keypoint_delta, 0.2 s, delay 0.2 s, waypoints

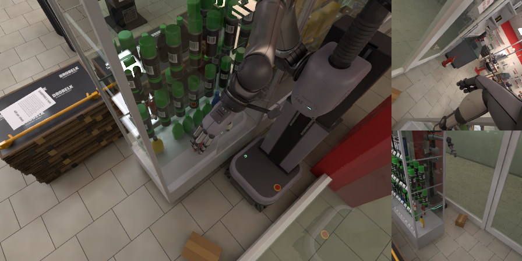R 48 523 280, -4 100 6, -77 0 -63, 81, tips 13 -10 103, 18 89 104, 3 90 105, -11 90 102. Camera 1496, 0 86 50, 100 0 0

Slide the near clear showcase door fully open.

R492536501454482559452482562
